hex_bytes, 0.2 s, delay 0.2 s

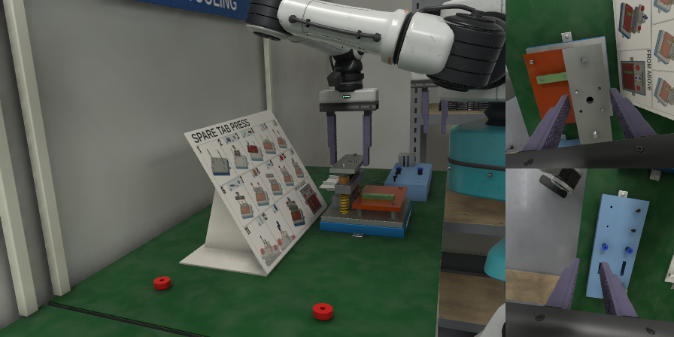R 506 194 1252, 0 100 0, -91 0 41, 34. L 219 223 1037, 0 100 0, -91 0 40, 66. Base. Camera 370, -1 22 98, 100 6 0

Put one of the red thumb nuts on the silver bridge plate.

800800800800800800BB780080479B8008008007C7800800800
